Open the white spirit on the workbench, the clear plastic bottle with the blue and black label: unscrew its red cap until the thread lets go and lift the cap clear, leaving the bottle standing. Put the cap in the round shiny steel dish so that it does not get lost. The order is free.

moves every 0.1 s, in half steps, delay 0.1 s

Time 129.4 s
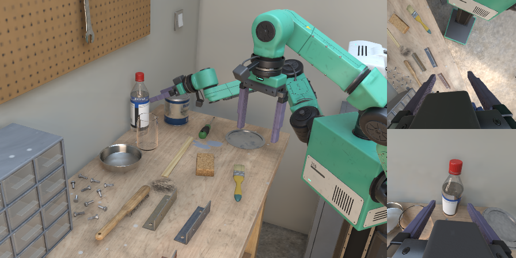C528 R473658608421550535540500592080e594619583 L543607447501600500574499433080e604583427

hold
hold
hold
R500500500
R488506507
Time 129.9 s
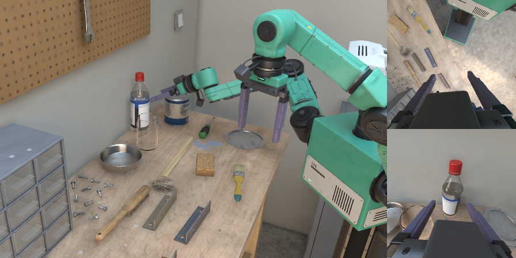C528 R473658608421550535540500592080e594619583 L543607447501600500574499433080e605583426

R473512514
R462516519
R458520520
R460520519
R463520516
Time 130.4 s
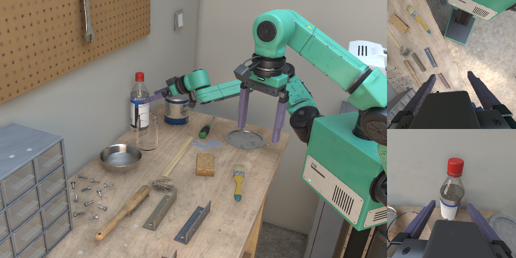C528 R465662612421550534540500592080e586623583 L543607447501600500574500433080e605583426

R465520515
R465520515
R465520515
R467520515
R475514512
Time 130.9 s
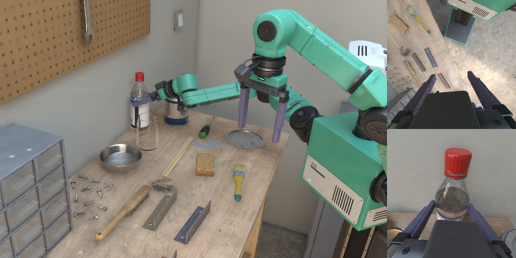C528 R454669617421550534540500592080e574632581 L543607447501600500574500433080e605583426

R483508506
R493502503
hold
hold
hold
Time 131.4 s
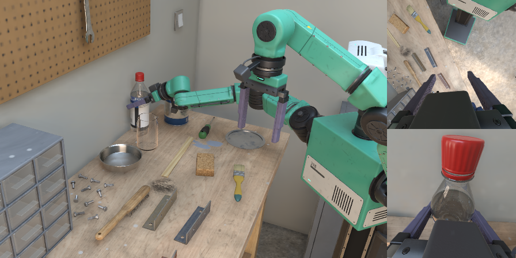C528 R449671619421550534540500592080e569637578 L543607447501600500574499433080e605583426

R504498499500500500478
hold
hold
hold
hold
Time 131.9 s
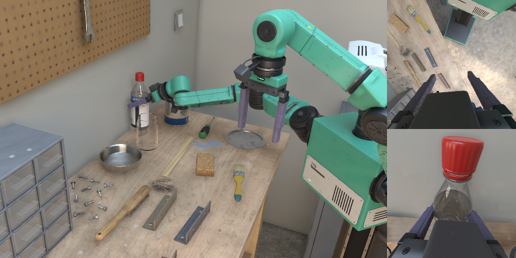C528 R449671619421550535540500592066e569637578 L543607447501600500574500433080e605583426

hold
R504484499 L500502496500506500495
R507468497 L495504493500514500500
R527450492 L492508490500524500500e490504502
R554444484 L491510486501530502500e488506502
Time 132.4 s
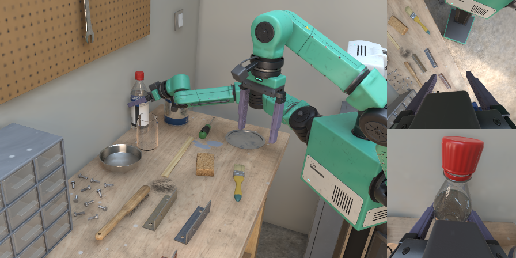C528 R449669619421551534540500592065e569636579 L542608446501600500571499430075e604583426

R581452476 L491510486501532502500e485510499
R600466471 L491510486501534502500e480512499
R605476467 L486512486500534500500
R598480460500500500500 L484514487500534500500
R586482446500502500500 L482514487501534502500
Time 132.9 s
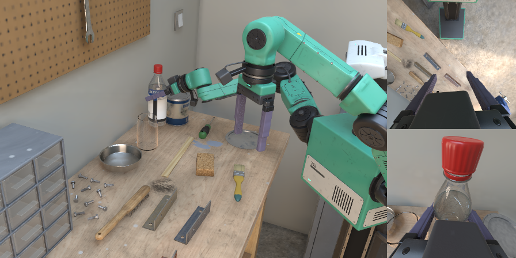C528 R470660613421550535540500592065e591621583 L538611443501600500546500411075e600585425

R573484432500504500500 L482512486501534502500
R551486414500504500500 L484512485501534502500
R529488401500506500500 L484512487501534502500
R507490395501506502500 L484512487500534500500e485510510
R494494393501506502500 L483512489498534501500e486510514
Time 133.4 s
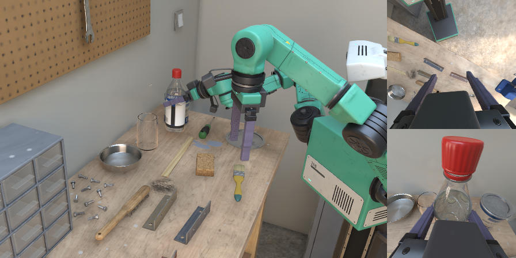C528 R486657594423550538544500590065e606616581 L532614440500600500516500401075e596589424

R489496393498508501500 L483510489499532503500e486512514
R489496393498508501500 L488510490501530502500e488512513
R491494392501506502500 L492508490500524500500e488510513
R493492391501506502500 L496506491500518500500e489508511
R496494393 L500504494501512502500e493504509
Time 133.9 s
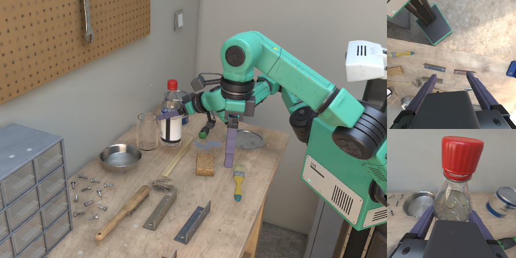C528 R484657565426550544550499586065e588622583 L527618438501600500487500401075e592592427

R498496394498502501500 L501502497501508502500
R502496392498500501490
R504494393499498503500 L506498498
R510494391501494502500e419566434
R515494392501492502500
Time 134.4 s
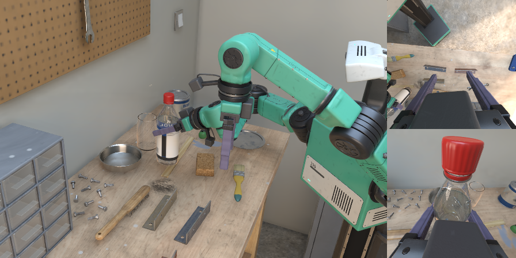C528 R483657537426550545552500585065e561642573 L526618437500600500480500402075e592593428

R517494399499490503500e447530439
R520498407498488501500e457482454
R523496410500484500500e463448465
R528494406500482500500e464442460
R534496399499480498500e467450453 Le496506506
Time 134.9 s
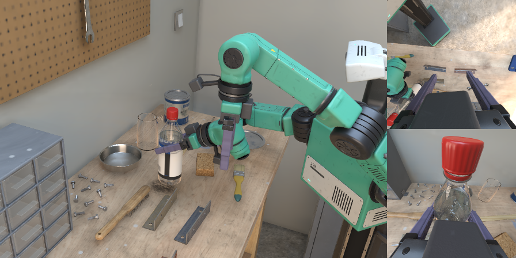C528 R487657510422549537543500590065e546644558 L526618437500600500480500402075e592592428

R537496396499476498500e468462450
R541496394500472500500e474478448
R546496397500470500500e478490446
R550496400500468500500e480496448
R552498399497468499500e482500447
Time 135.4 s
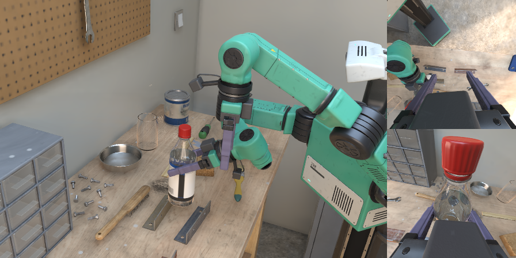C528 R496657482415550519521499598065e539635544 L526618437500600500480500402075e592593429

R553498398497468499500e485498444
R553496398500466500500e491496442
R554496400500466500500e492494445
R553496403500468500500e494496445
R548496413500470500500e500496449
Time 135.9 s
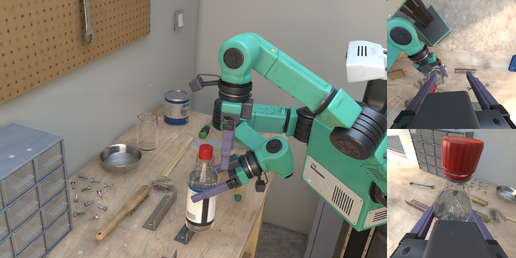C528 R510657455414550492491500600065e535634528 L526618437500600500480500402075e592593429

R543496426500474500500e503496456
R533496445500480500500e501498470 L504506500
R521496464500488500500e502498482 L504520500e504500471
R514496480498492501500 L504532500e506500459
R508496488 L504536500e507500461
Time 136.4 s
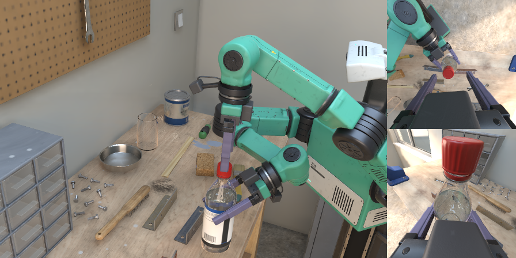C528 R519657437417550475471500596065e535634517 L526620437500600500480500402075e593592426

R506496493500498500500 L505532502500500500500e505500473
L505524502
L505512502
hold
L504500500
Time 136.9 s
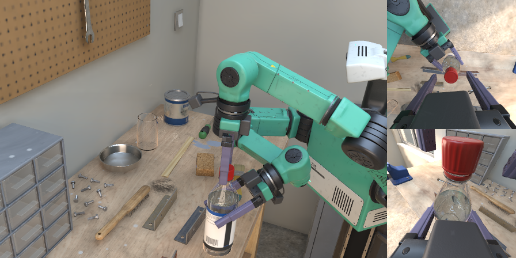C528 R520657435418550473469500595065e535633516 L526628437500600500480500402075e594592419

hold
hold
hold
hold
R503496503 L503496503
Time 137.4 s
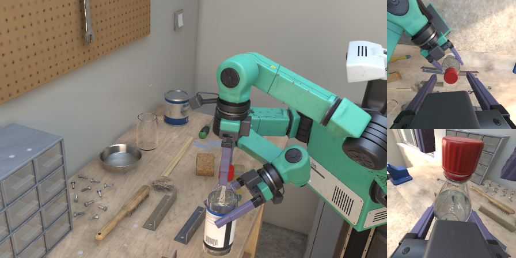C528 R520657435418550473469500595065e535633516 L526628437500600500480500402075e595592418

hold
hold
hold
L509500501500500500460
L513500499500500500460
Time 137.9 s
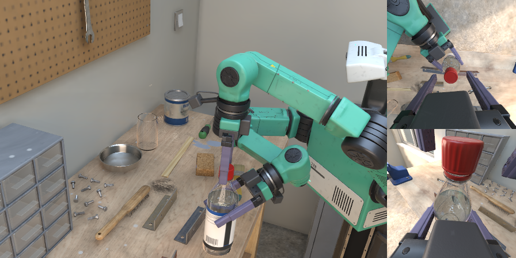C528 R520657435418550473469500595065e535633516 L526628437500600500480500402075e594592419

L511500500500500500460
L507498502500500500460
L503498501500500500464
hold
hold
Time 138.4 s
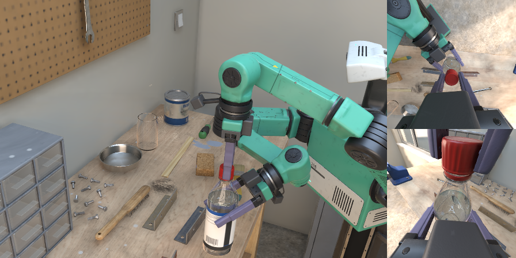C528 R520657435418550473469500595065e535633516 L527628437501600500480500402033e595591418

L504498500500498500500
L504498500501486502500
L504498500501470502500
L503498501500450500500e501494513
L503498501500430500500
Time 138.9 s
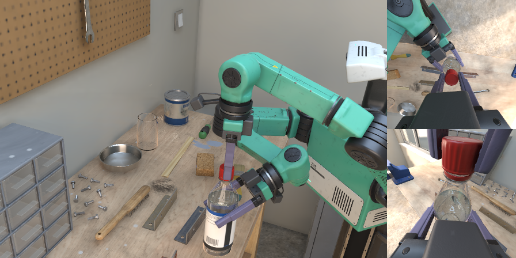C528 R520657435418550471466500594065e535633517 L527628437500600500489500401033e595591417

L503498501498412501500
L504498500498402501500e503494520
R503496501500502500504 L504498499498398501500
L504496499498398501500e498502505
L504498499498398501500
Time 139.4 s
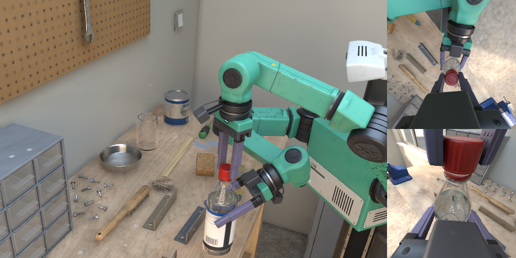C528 R520657435418550473469499595063e535633516 L527628437500600501564500423033e597589421

L504498499497398499500e495506498
L506498498497398499500
R503496503 L506498498497398499500
L506498498497398499500
L506498498497398499500e494506500
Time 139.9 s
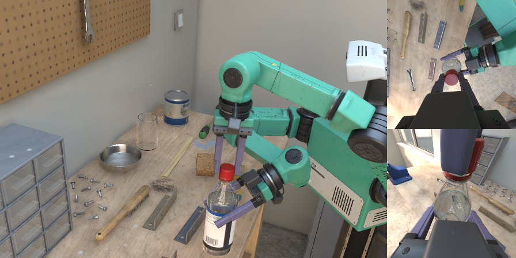C528 R520657435417550473468499595064e535633516 L527628437499600501600500508033e597589421

L507498497497398497500
L507500497499400496500e494504500
L507498497499400498500e496502501
L508500499499398496500e495504504
L508498499499398496500e493506503
